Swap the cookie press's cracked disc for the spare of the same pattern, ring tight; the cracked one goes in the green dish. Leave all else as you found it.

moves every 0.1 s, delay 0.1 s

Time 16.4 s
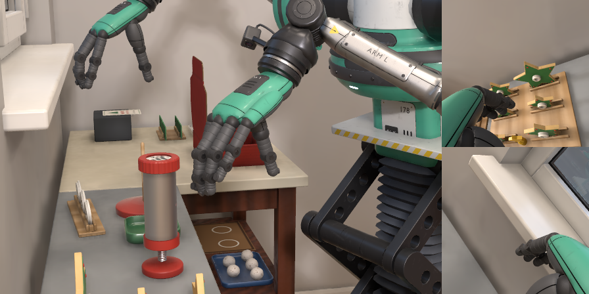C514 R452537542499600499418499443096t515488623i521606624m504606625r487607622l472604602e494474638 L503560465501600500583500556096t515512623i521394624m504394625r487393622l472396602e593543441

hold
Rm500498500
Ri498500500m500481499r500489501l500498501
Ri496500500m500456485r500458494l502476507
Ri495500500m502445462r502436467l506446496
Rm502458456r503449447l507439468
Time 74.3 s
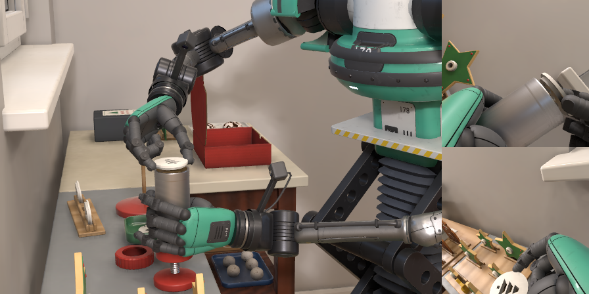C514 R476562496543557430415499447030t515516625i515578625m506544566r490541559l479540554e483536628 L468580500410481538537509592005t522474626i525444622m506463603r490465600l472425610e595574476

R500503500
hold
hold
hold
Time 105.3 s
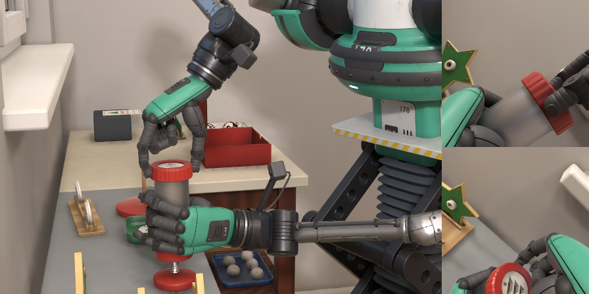C514 R478564494500600499403500475036t510513624i517584625m506545563r490543556l478542551e476484576 L468580500410481539538510592005t522474626i524444622m506464603r490465600l472425610e595574476

R499500502501516500500
R499500503501510500500t515542487i502453485
R500500503501508500500
R500499500500500500500t517543487 L500499500500500499500
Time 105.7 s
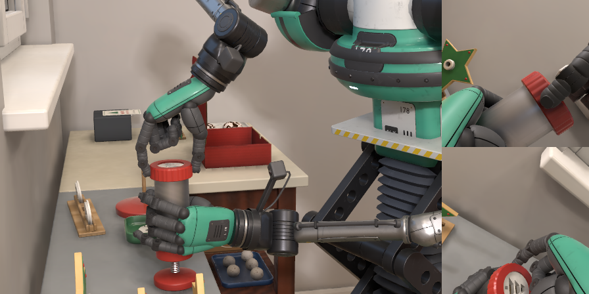C514 R478564494500600499400500498036t506513624i519584625m506545563r490543556l478542551e477485570 L468580501410482540538510592005t522474626i524445622m506464602r490466599l472425610e595574476

R500499500 L500499500
Rt518543487
hold
hold
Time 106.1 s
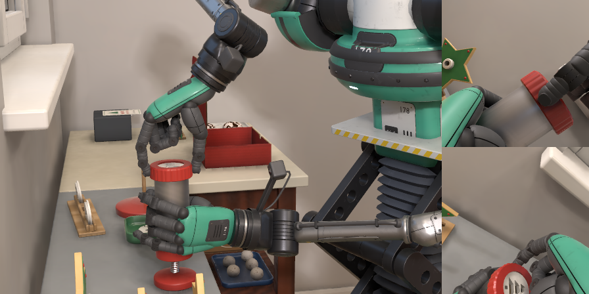C514 R478564494500600499400500496036t508513624i518584625m506545563r490543556l478542551e477485571 L468580501410482541540510591005t522474626i524444622m506464602r491466599l472425610e595574475

Rt516539490i502455486
Rt507519498i499480498
Rt499500500i500501500
Rt500499500
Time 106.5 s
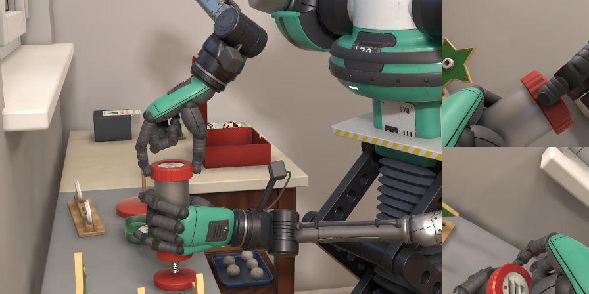C514 R478564494500600499400500496037t509512624i518584625m506545563r490543556l478542551e477485571 L468580501411482541540510591004t522474626i524444622m506464602r491466599l472425610e595574475

Ri500502500
Rt501499500i500502500
Rt501498499i500503500
Rt504489499i499509500m500499505r500500503l500498504
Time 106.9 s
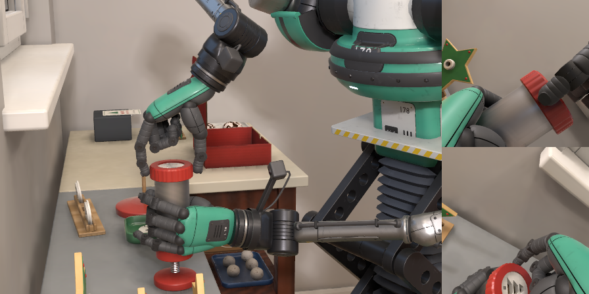C514 R478564494500600499400500497041t509509624i519587625m506545563r490543556l478542551e477485571 L468580500410482540539510592004t522474626i524444622m506464602r491466599l472425610e595574476

Rt505487500i498512500m500498507r500499503l500499503
Rt504491501i497508500m500498508r500498507l501498506
Rt503498501i498501500m500500506r500499503l501500503
Ri498496500m500501504l500500503
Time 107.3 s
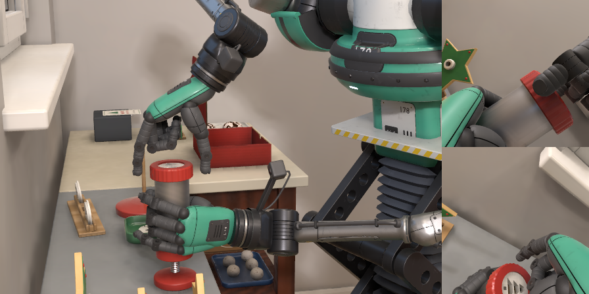C514 R478564494500600499400500498058t514497624i516598625m506543571r490541561l478540556e477485570 L468580501410482540538510592004t522474626i524444622m506464602r491466599l472425610e595575476

Rr500500502l500500502
Rr500500503
Rm500500501r500500502
Rr500500502l501500501
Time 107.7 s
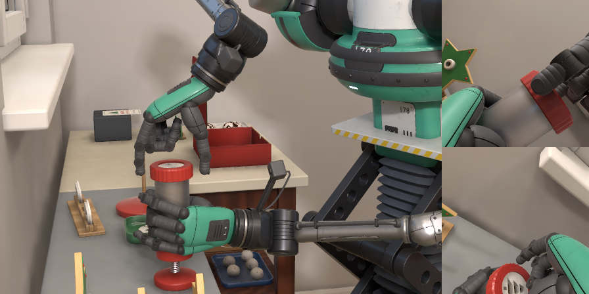C514 R478564494500600499400500498055t515499624i515594625m506544574r490541564l478540558e477485570 L468580501410482540538510592004t522474626i524444622m506464602r491466599l472425610e595575476

R501498500
R501492500
R500484501r500499501l500499501
R499476503500498500500
R498469505500496500500
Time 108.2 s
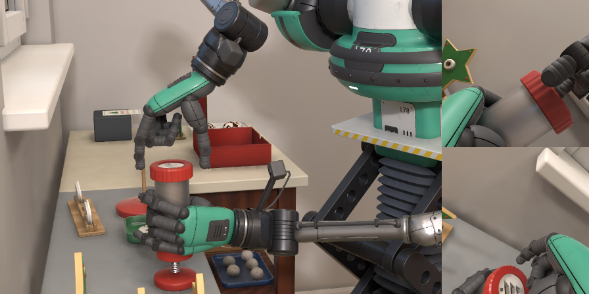C514 R478561494500600499400500497055t515499624i515594625m506544574r490541565l479539559e477484571 L468580501410482540538510592004t522474626i524444622m506464602r491466599l472425610e595575476

R495465510500492500500e500483525 L500497501
R491466516500487500500e499484535 L500495502
R490471525500483499500e497490548 L498494507
R490478533500481499500 L494495513
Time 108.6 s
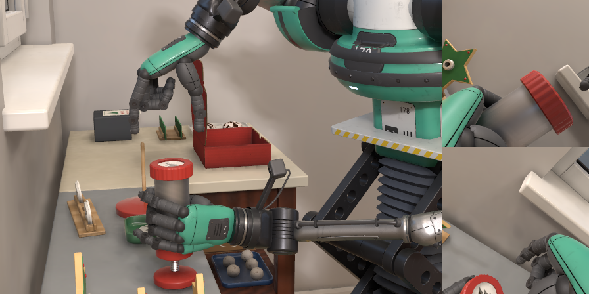C514 R476547498500600499401499485055t515499624i515594625m506544574r490540566l478539560e477477582 L468579501410482540538510592004t522474626i524444622m506464602r491466599l472425610e595575476

R491486539500481500500 L491497520
R492491542500481500500 L489498525
R493494543500481499500 L490500523
R493494543500481499500 L493503516
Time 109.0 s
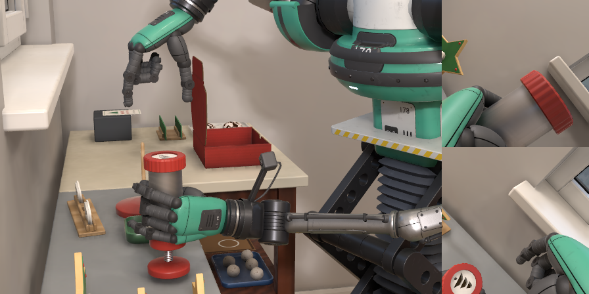C514 R471540514500600499409499458055t515499624i515594625m506544574r490540566l478539560e476480609 L464578508410482540538510592004t522474626i524444622m506464602r491466599l472425610e591576481

R494494542500481499500 L497504508
R494494540500482500500 L499503502
R495495532500486500500 L500501500
R496497522501490500500
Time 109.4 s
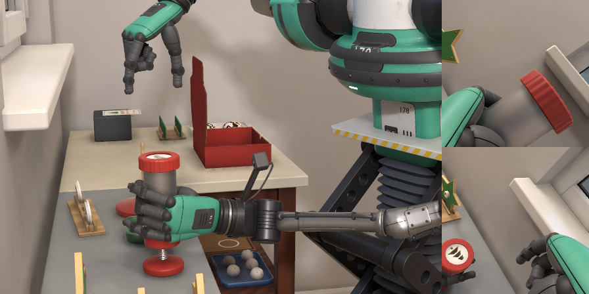C514 R468537533500600499425499434055t515499624i515594625m506544574r490540566l478539560e483492635 L462580513410482540538510592004t522474626i524444622m506464602r491466599l472425610e588576485

R498499512501494500500
hold
hold
L501499500t499486498i498508498m501504494r501505495
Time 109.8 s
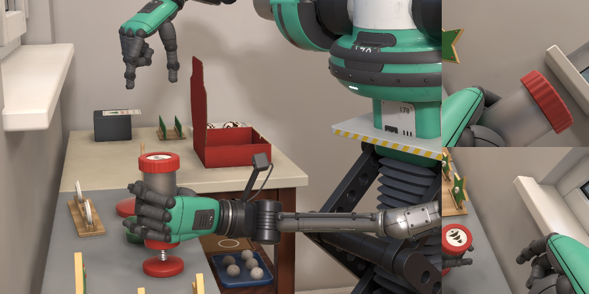C514 R466537539500600499432499427055t515499624i515594625m506544574r490540566l478539560e487497642 L462580513410482540538510592004t522474626i524444622m506464602r491466599l472425610e588576485

L502499500500500500500t500494499i499503499m500502497r500502497
Lt500501500i500500499m500499500r500500499
L501499500i500499500m500499500r500499500l500499500
Lt500501500i501499500m500499500r500499500l500498500
